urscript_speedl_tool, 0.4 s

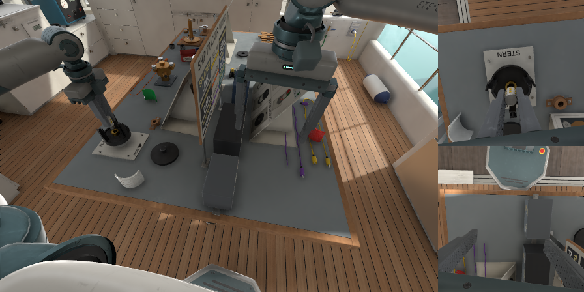R 112 289 296, 0 100 0, -95 0 31, 128. L -397 452 506, 0 100 0, 13 0 99, 21. Base. Camera 579, 0 76 65, 100 0 0

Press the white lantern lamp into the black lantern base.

speedl(in_tool([0.000, 0.000, 0.000, 0.00, 0.00, 0.00]), a=5) # right
rq_move(0) # right
speedl(in_tool([0.001, -0.002, 0.049, 0.00, 0.00, 0.00]), a=5) # left
rq_move(255) # left
set_base([0.000, 0.000, 0.000])
